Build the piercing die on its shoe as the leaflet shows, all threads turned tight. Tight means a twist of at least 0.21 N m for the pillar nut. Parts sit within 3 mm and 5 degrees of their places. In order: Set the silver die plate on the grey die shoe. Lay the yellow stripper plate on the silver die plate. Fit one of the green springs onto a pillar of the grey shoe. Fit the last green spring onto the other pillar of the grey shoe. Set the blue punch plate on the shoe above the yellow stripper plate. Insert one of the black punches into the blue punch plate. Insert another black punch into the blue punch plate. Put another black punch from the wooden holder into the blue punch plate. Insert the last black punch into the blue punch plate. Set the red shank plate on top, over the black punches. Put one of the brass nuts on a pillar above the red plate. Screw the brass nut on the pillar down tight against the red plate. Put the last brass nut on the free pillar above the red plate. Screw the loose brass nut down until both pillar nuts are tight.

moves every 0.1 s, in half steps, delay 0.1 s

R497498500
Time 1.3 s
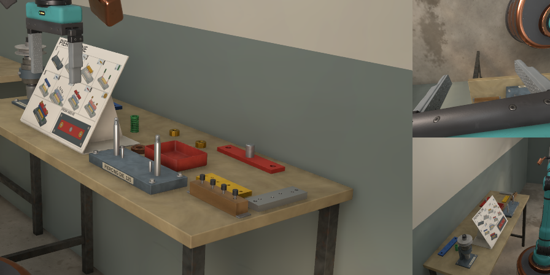C516 R434561559500600500427500569110

B505499500
B518498500
B534495500
B547493500
B552492500
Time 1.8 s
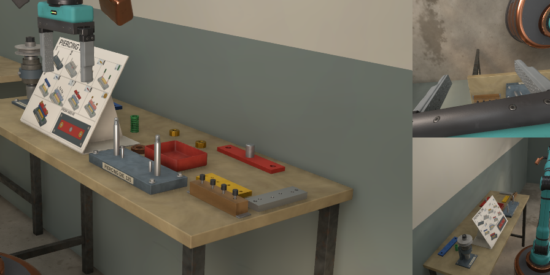C516 R441561565500600500427500569110

B550493500
B540495500
B525497500
hold
hold
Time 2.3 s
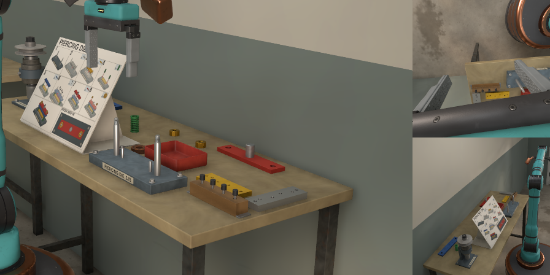C516 R457561578500600500427500569110

hold
hold
hold
hold
hold
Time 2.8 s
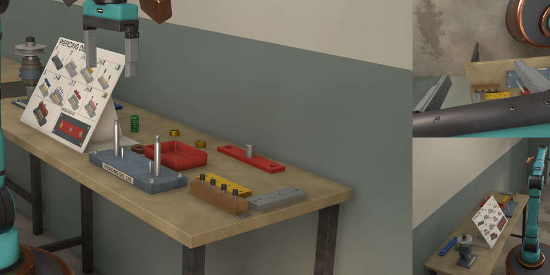C516 R456561577500600500427500569110

E499501
E491516
E474544
E453579
E435608
E426624
E427621
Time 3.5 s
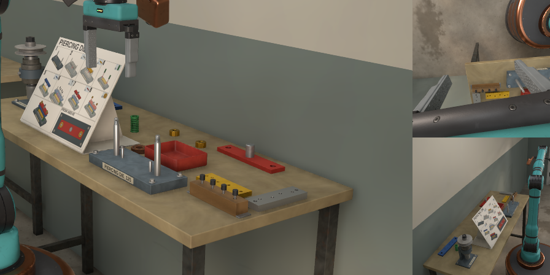C516 R456561577500600500427500569110

E440600
E461565
hold
hold
hold
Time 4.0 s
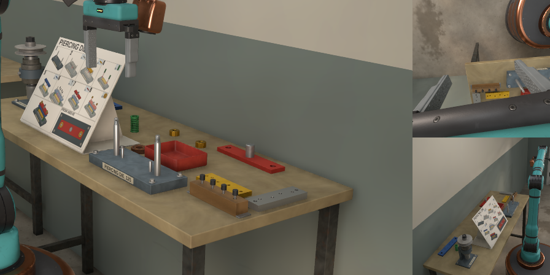C516 R456561577500600500427500569110

hold
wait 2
R515498510503500497462
R536504524504502496500
R564528539507504493500
R582556549510504490500
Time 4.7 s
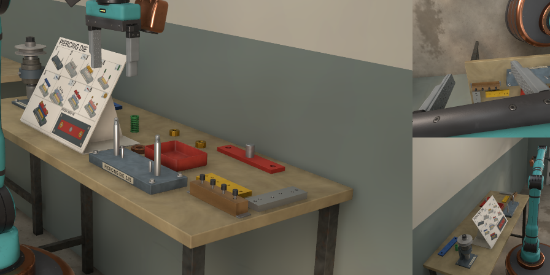C516 R459561579501600501427500569087

R592574555512504489500
R596580558511504486500
R594580559511504486500
R595580558511504486500
R595580557513504487500
